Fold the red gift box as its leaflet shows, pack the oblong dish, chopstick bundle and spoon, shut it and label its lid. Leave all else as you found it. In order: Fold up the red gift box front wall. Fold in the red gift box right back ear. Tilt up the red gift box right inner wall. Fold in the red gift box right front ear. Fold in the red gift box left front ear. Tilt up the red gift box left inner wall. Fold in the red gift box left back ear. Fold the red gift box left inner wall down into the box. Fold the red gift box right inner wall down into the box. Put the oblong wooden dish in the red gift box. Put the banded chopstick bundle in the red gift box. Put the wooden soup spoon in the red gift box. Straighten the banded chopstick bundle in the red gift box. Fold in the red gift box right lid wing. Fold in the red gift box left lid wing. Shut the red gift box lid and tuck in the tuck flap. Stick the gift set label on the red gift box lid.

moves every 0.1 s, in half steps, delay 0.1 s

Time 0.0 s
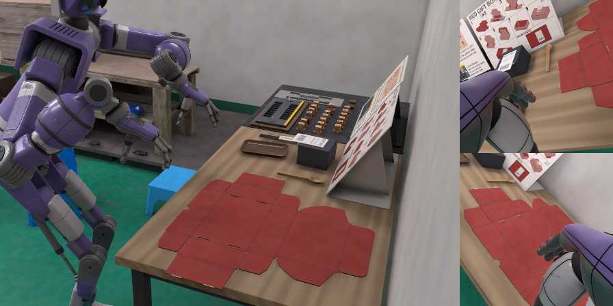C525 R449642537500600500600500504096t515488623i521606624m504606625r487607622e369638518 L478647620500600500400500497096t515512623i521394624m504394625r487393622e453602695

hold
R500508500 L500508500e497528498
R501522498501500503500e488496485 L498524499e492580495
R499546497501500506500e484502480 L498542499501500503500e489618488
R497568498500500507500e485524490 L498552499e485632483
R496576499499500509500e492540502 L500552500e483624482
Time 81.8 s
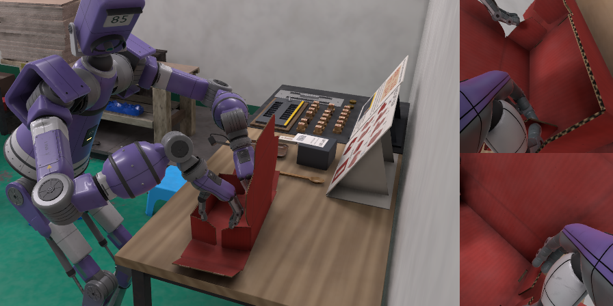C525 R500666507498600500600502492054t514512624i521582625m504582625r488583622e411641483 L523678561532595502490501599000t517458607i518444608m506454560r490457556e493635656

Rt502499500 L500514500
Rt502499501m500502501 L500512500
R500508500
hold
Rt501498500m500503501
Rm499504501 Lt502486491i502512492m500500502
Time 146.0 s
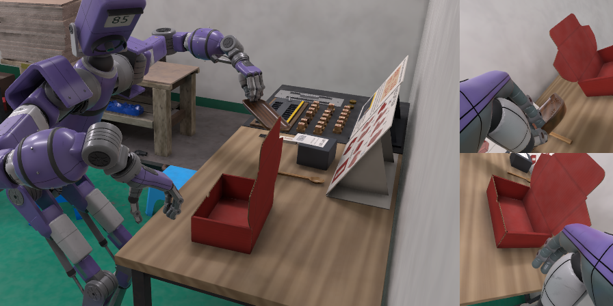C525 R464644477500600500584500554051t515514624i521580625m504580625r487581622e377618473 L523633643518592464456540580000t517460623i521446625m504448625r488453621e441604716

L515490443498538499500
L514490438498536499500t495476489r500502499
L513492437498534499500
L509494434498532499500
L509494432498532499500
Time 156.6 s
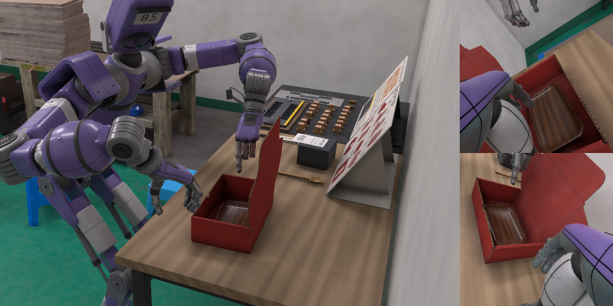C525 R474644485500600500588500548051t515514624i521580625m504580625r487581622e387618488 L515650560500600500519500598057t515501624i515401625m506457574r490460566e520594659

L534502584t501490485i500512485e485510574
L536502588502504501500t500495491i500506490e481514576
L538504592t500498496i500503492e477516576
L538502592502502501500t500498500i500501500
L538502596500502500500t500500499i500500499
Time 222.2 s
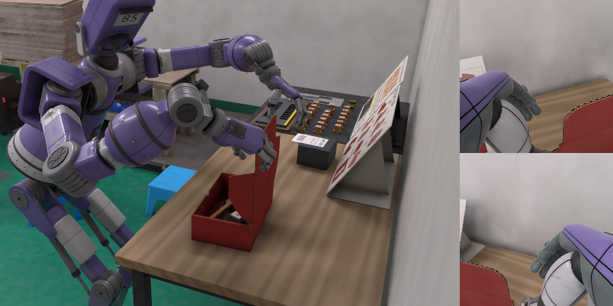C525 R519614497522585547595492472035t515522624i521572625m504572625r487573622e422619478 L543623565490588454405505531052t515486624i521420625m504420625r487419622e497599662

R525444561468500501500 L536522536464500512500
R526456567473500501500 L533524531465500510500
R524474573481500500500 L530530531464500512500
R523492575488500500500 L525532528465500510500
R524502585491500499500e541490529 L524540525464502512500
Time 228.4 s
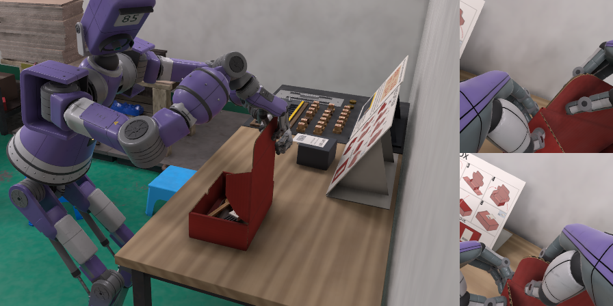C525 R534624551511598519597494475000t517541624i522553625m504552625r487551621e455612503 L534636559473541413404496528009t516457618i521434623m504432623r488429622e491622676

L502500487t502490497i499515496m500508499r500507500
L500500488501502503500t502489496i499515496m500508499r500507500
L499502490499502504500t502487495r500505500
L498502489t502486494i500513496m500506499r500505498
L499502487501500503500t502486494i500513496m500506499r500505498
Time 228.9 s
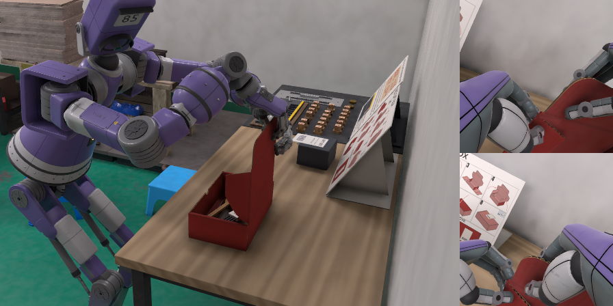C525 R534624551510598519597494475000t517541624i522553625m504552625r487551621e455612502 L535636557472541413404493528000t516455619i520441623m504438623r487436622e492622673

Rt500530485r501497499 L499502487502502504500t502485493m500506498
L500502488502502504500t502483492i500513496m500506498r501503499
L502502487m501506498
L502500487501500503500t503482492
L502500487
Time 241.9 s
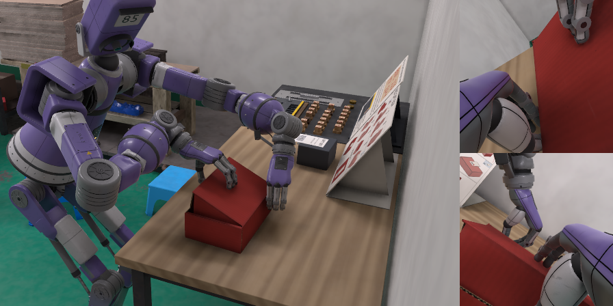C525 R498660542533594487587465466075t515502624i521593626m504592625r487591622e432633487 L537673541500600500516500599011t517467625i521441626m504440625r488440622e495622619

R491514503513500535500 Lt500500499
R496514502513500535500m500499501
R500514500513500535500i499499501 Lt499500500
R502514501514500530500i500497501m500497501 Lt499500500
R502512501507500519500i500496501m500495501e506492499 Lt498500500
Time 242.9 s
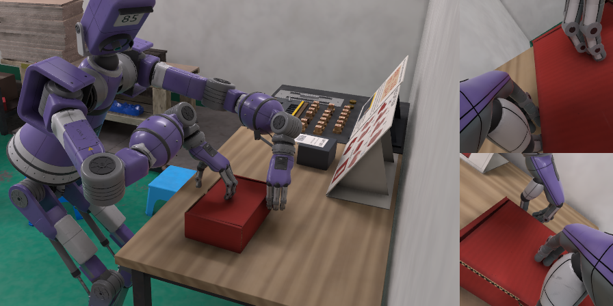C525 R496664543497600501593503464079t515500624i521593625m504595625r487594622e435630488 L537673541500600500516500599011t515466624i521441626m504440625r488440622e495622619

R497502501m500494501 L502494501
R497478501 L511468502
R498454499t500504500i500497500r500498500 L519438503t500503500i500497500m500497500r500497500
R502456497500498500500t500510500i500492500m500495499r500493500 L517428511t500508500i500492500m500492500r500492500
R502474494500496500500t500513500i500488500m500490499r500489500 L512432522498496499500t500507500r500493500
R502488489500492500500t500513500i500488500m500488500r500489500 L504444538493490496500
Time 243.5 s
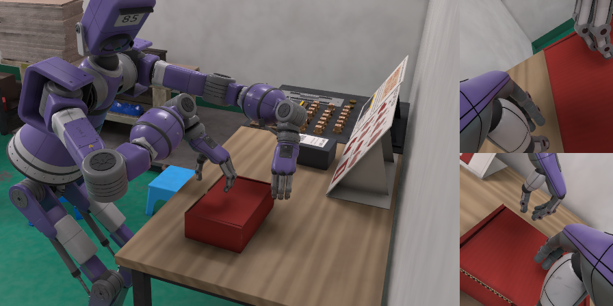C525 R495658543497600501593503464073t515502624i521591625m504589626r487593622e436627488 L539665542500600500516500599014t515468624i521439626m504439625r488438622e496616618

R503490485498488499500t500511500i500488500m500488500r500489500 L494452553488484492500
R503490478498482499500t500510500i500488500m500488500r500488500 L487458568484478492500e514502640
R503492473500478500500t500509500i500493500m500495500r500488500 L485462578479474491500e499498652
R503492466501474498500t500507500i500495500m500495500r500494500 L486472584478472490500e485504648
R503494462501472498500t500502500i500497500r500496500 L489486583479472489500
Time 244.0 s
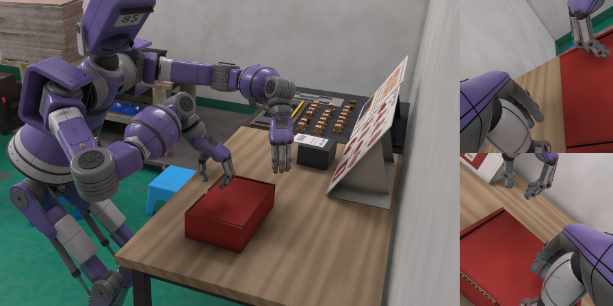C525 R496655538497600501597503477033t515522624i521571625m504570625r487572622e431624483 L539650557508599489499512599026t515474624i521433626m504432625r488432622e499614649

R506496458500468500500i500498500m500499500 L496496583480474490500
R506496454500466500500t500507498i500495499m500498499 L502500585479476491500
R506496454501464498500t500499500i500499500m499500500 L508502586479476491500
R506496451501462498500t500505499i500497499m500498499 L512504591480474490500
R505496448501462498500t500498501i500502500m500500501 L513504597480472490500
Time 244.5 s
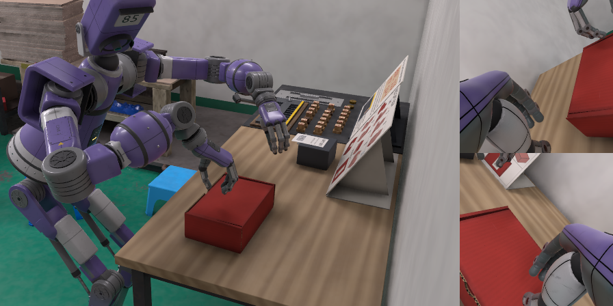C525 R497653527497600500600503507023t515528623i521565625m504567625r487568622e418622477 L539648579523594473478532592026t515474624i521433626m504432625r488432622e490618679

R507496449501462498500 L515502598479472489500
R506498451499462497500t500498501 L518504597479472489500e432494575
R507498449499460497500 L518506600479472489500
R507498449500462500500 L519508599479472489500
R506498454500464500500 L520508594480472490500
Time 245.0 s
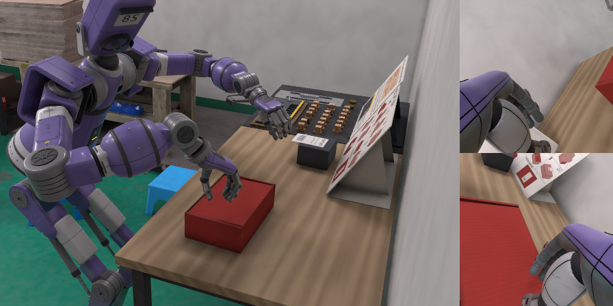C525 R499653515499600500592501539026t515526624i521567625m504567626r487568622e411620475 L543648602539585465461550578026t515474624i521433626m504432625r488432622e472618701

R505498463498470499500 L517506580484478492500
R503498473498478499500 L510504559487484494500
R502498475500482500500 L512504548488484492500
R503498478500484500500 L511506545488484492500
R503500481500486500500 L509512544489484495500
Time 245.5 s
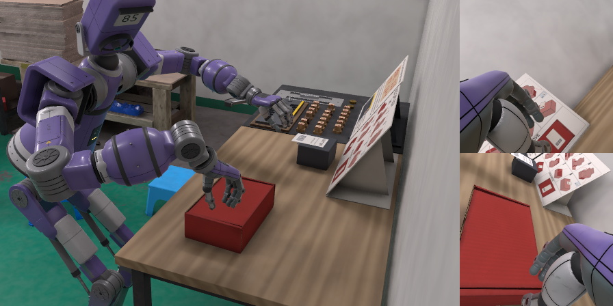C525 R500652505500600500578500562026t515526625i521567625m504567626r487568622e413620475 L548649623553576462452564560026t515474624i521433626m504432625r488432622e459620710

R504500483500486500500 L511516545489484495500
R501498484500488500500e509494501 L512518544490486493500
R502498487498490499500e503492499 L513526549488484492500
L516536560485478490500
R499500497500498500500 L517550573480472490500
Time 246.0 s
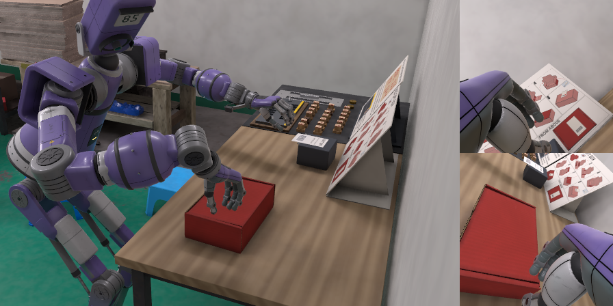C525 R501651500500600500569500572026t515526625i521567625m504567626r487568622e415620476 L552652636563567462448573544026t515474624i521433626m504432625r488432622e450633710

R500500500 L517550573482474491500
L513542556487480491500
L508524529493488496500
L503508507498496499500
hold
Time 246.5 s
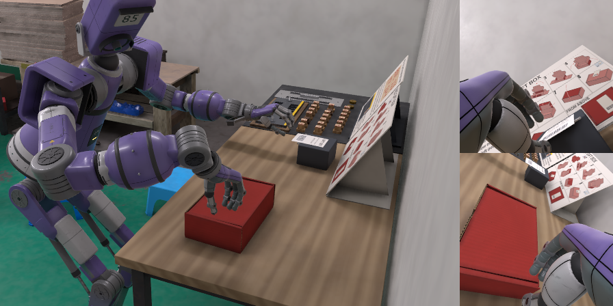C525 R501651499500600500568500573026t515526625i521567625m504567626r487568622e415620476 L555663652575558467447582523026t515474624i521433626m504432625r488432622e439655702

hold
hold
hold
L499500497
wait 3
Li500499500
Lt500507502i499491502m500507495r500503498
Lt500520502i498478502m501518481r501517488
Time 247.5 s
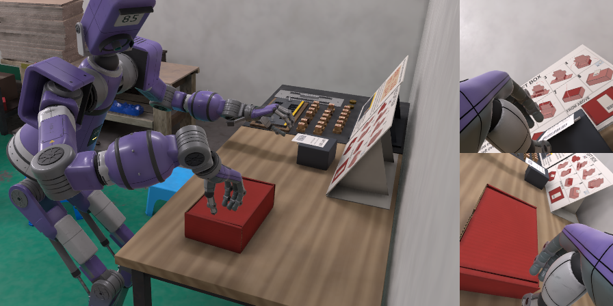C525 R501651499500600500568500573026t515526625i521567625m504567626r487568622e415620476 L556663652575558467447582523026t515474624i521432626m504432625r488432622e439655702

Lt500531500i495472499m501521465r502526471
Lt500529497i495473496m501513463r502523456
Lt500519496i498484496m501504472r501509461
Li499493498m501502489
Lt500503499m501501494r500499492
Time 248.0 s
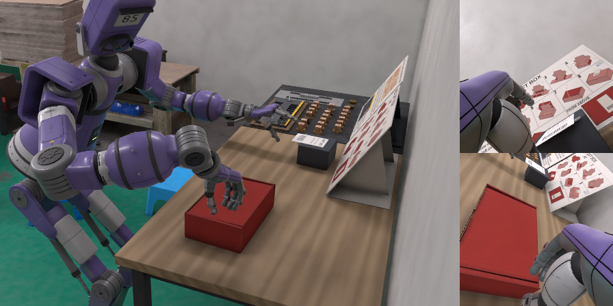C525 R501651499500600500568500573026t515526625i521567625m504567626r487568622e415620476 L556663652575558467447582523068t515509624i516396624m506455581r490461575e439655702

Lr500500497
hold
hold
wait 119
Lt500498501i499502501
hold
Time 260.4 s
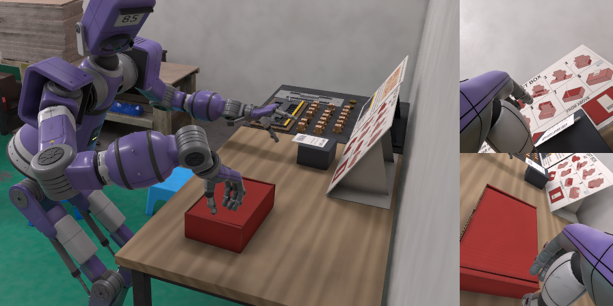C525 R501651499500600500568500573026t515526625i521567625m504567626r487568622e415620476 L556663652575558467447582523072t515512623i516395624m507456575r490460566e439655702

Lt501495501
Lt500496501i500503501
L501502498t500497501i500505501
Lt500497501m500500499
Lt500492502i500507502m500500497r500499498
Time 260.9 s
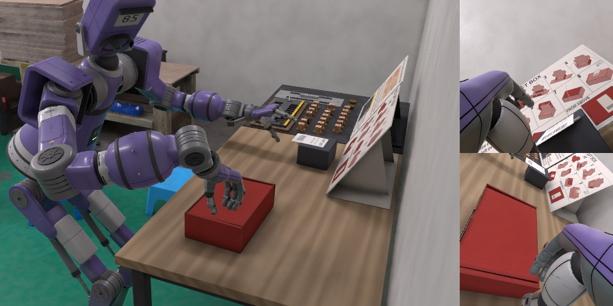C525 R501651499500600500568500573026t515526625i521567625m504567626r487568622e415620476 L556663651575558467447582523064t515507624i515400625m507456575r490460566e439655702

L502500501t500497500i500503500m499500500r500499500
Li500503499m500500501
L500502500t500501499r500500501
L501502498t500497499i500504498
Lt500497499i500502499
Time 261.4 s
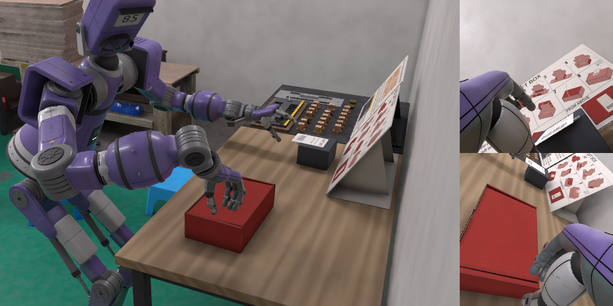C525 R501651499500600500568500573026t515526625i521567625m504567626r487568622e415620476 L556663651575558467447582523056t515502625i515407625m506456574r490459566e439655702

Lt500496499i500505500
L500502500t500495500i500504500
L501502498500502500500t500494500i500506500
Lt500494500
L502500501t500495500i500505500
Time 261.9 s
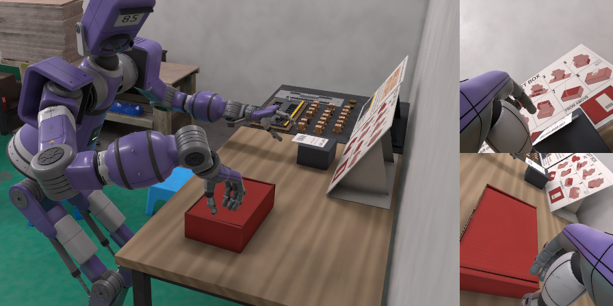C525 R501651499500600500568500573026t515526625i521567625m504567626r487568622e415620476 L556664651574558466448582524044t515494624i515415625m507456574r490459566e440655702

L502502501t500495500i500504500
L501502498t500495500i500505500
L501502498t500495500i500504500
L501502498i500505500
L503504499t500496500i500504500
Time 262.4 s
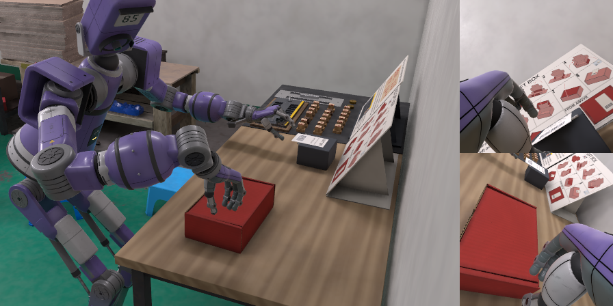C525 R501652499500600500568500573026t515526625i521567625m504567626r487568622e415620476 L557664651574558466448582524033t515487624i515421625m507456574r490459566e440655702

L503504499t500496500i500504500
L501504498t500496500i500504500
L501502498t500496500i500504500
L504502498t500496500i500504500
L504504498t500496500i500504500
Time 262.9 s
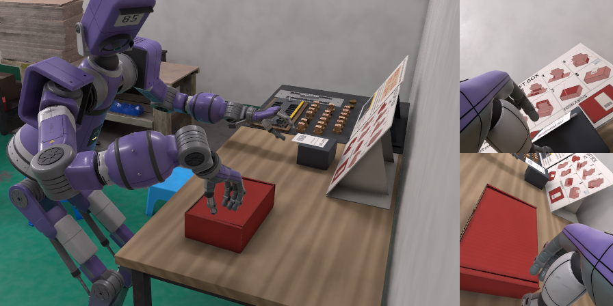C525 R501651499500600500568500573026t515526625i521567625m504567626r487568622e415620476 L557665651574558466448582524024t515481624i515428625m507456574r490459566e440656701

L508506495t500496500i500504500
L513508494t500496500i500504500
L519508493t500496500i500504500
L523506491t500496500i500504500
L528504487t500496500i500504500
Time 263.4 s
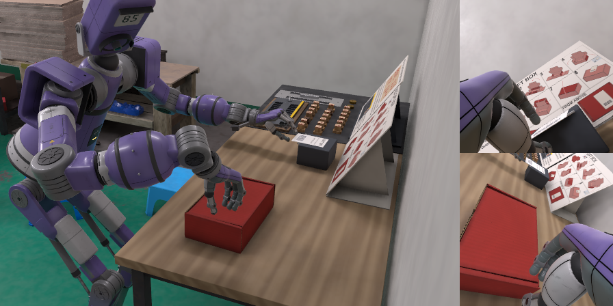C525 R501651499500600500568500573026t515526625i521567625m504567626r487568622e415620476 L560667649574558466448582524015t516475624i515434625m507456574r490459566e443657699

L530502486t500496500
L521500490t500496500
Li500503499
Lt499500500i500501500
L500500500t499499500i500501500
Lt500494499i501505499m500500498r500500498
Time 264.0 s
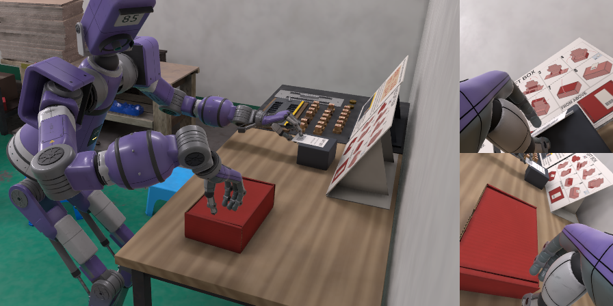C525 R501651499500600500568500573026t515526625i521567625m504567626r487568622e415620476 L565667647574558466448582524008t515470624i515438625m507456574r490459566e449657696

Lt500496500i500503500m499500500r500501500
Lt500496500i500503501
Lt500497501i500502501m500500501r500500501
Lt500496500i501504500
Lt500495500i501506500
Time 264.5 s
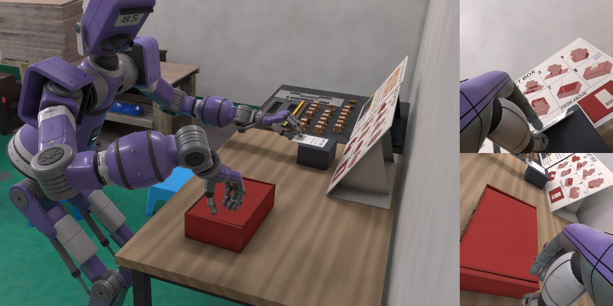C525 R501651499500600500568500573026t515526625i521567625m504567626r487568622e415620476 L566667647574558466448582524000t515464625i516443626m506456574r490460566e449657696

Lt500495500
Lt500495500i500500499
Lt500497499i501506498
Lt500493497i501511497m500500498r500500498
Lt501492497i502514496m500500497r500500497
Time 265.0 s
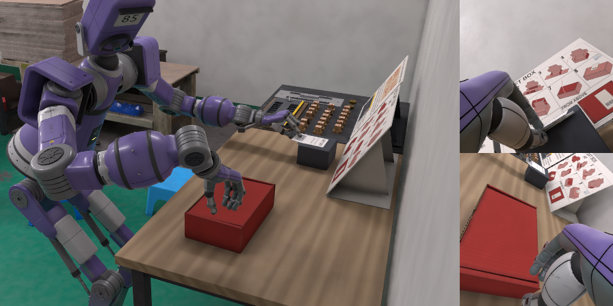C525 R501651499500600500568500573026t515526625i521567625m504567626r487568622e415620476 L565667647575557466448582524000t515461625i516444626m506456574r490460566e449657696

Lt501491497i502512496m500500497
Lm500500497r500500497
Lm500500497r500500497
Lm500500497
Lm500500497r500499497
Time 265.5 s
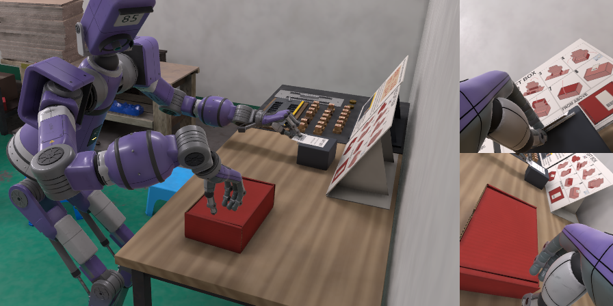C525 R501651499500600500568500573026t515526625i521567625m504567626r487568622e415620476 L566666647575557466448582524000t515460624i516446626m506456569r490460561e449657696

Lm500500497
hold
Lm500500497r500499497
hold
L500504500
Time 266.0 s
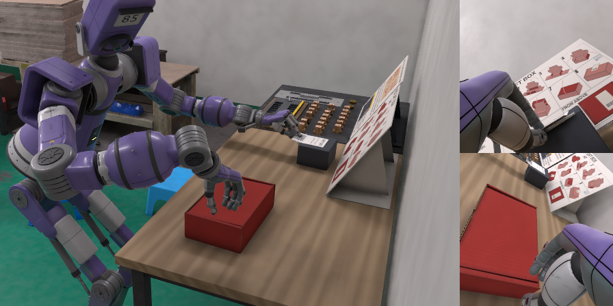C525 R501651499500600500568500573026t515526625i521567625m504567626r487568622e415620476 L566666647575557466448582524000t515460624i516446626m506456564r490458557e449657696

L497492501m500499499r500499499
L495476504
L492458505
L488446507
L489434502
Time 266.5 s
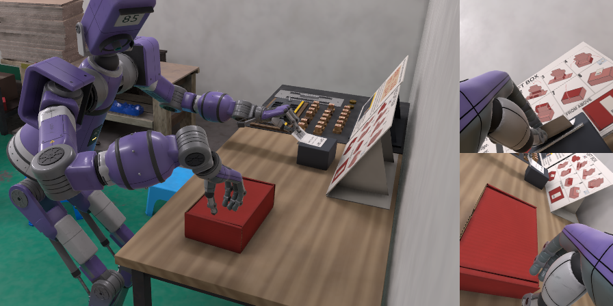C525 R501652499500600500568500573026t515526625i521567625m504567626r487568622e415620476 L564660647575558466448582524000t515459624i517448625m506455563r490457556e449654699

L492428497
L496426476e517454521
L494426451
L484452437
L473480432
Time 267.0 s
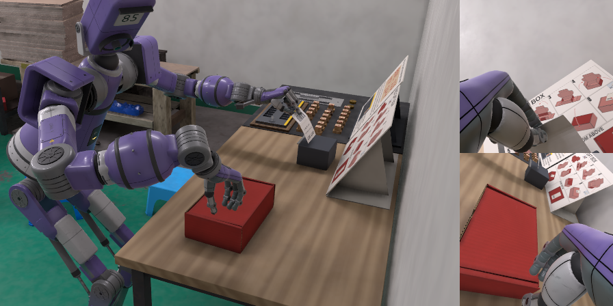C525 R501651499500600500568500573026t515526625i521567625m504567626r487568622e415619476 L562642641575558466448582524000t515459624i517448626m506455563r490457556e452644705

L464494427
L459498421
L456498417
L454496413e514546457
L451498411500498500500e517546449
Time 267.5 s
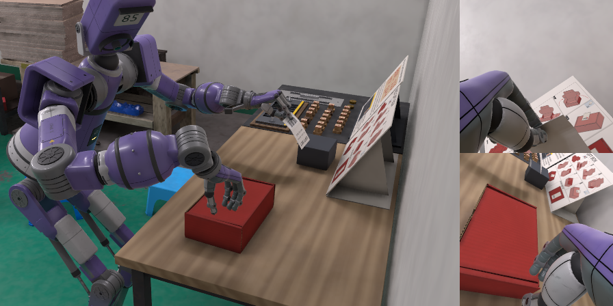C525 R501651499500600500568500573026t515526625i521567625m504567626r487568622e415619476 L552640620574558466447582524000t515459624i517448626m506455563r490457556e455652697

L447498409
L447498409
L447500406500500500500
L446500403
L449498405e509542408
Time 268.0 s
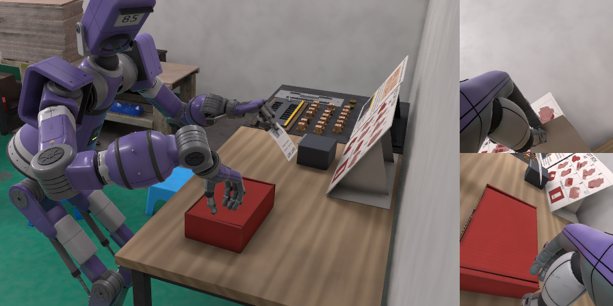C525 R501651499500600500568500573026t515526625i521567625m504567626r487568622e415620476 L538640595575558467447582523000t515459624i517448626m506455563r490457556e458666679

L451500404500500500500e507536404
L454500406e501530403
L454500406e497524402
L456500407500500500500e494518403
L458502406e502508413
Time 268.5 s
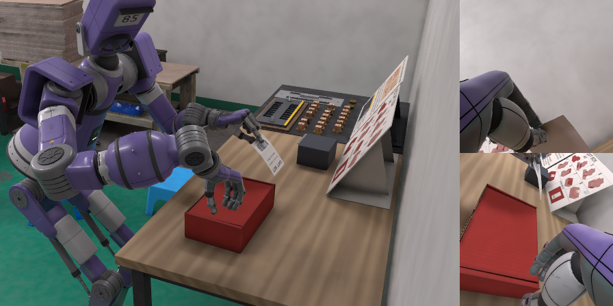C525 R501651499500600500568500573026t515526625i521567625m504567626r487568622e415619476 L525640570575557468447582523000t515459624i517448626m506455563r490457556e459675654

L458502403e511496421
R500500500 L460504407e503494426
L461506413e491496422
L462508418e483498427
L467506426e484494437
